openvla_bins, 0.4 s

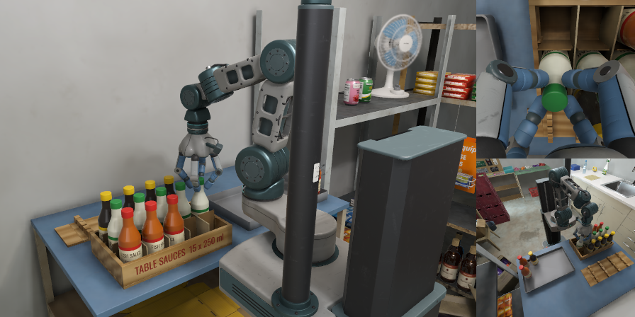R -116 75 1158, -1 94 33, -100 -4 8, 29, tips 0 -24 155, 24 0 155, 0 23 156, -24 0 156. Base. Camera 613, 1 -95 -32

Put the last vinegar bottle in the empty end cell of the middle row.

130 89 115 128 128 128 60 128 125 129 131 128 129 128 131 129 125 128 129 128 128 128
